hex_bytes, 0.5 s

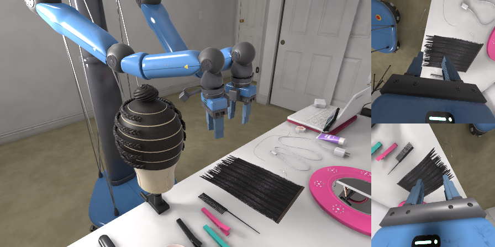R 85 364 651, 8 100 2, -27 0 96, 48. L 178 366 745, 0 100 0, 71 0 -70, 48. Camera 1297, -1 46 89, 100 3 0

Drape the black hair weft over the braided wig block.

837806A3F8008008007C57FC7FDA3A8008008007D0
